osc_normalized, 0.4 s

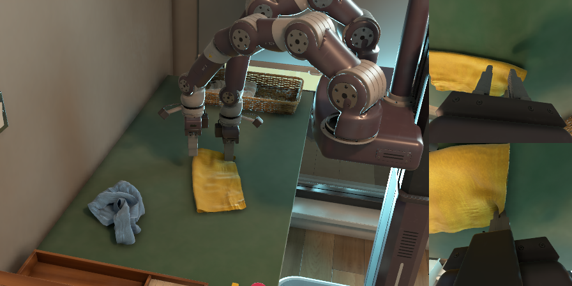R 403 -108 795, -1 4 -100, 31 -95 -4, 3. L 500 -24 861, 0 0 -100, 31 -95 0, 35. Base. Camera 127 1312 1744, 19 -83 -53, -97 -24 2

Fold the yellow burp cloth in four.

[-0.009, 0.008, 0.043, 0.000, -0.180, -0.001, 1.00, 0.016, -0.038, -0.010, 0.000, 0.000, 0.000, 0.26, 0.000, 0.000, 0.000]
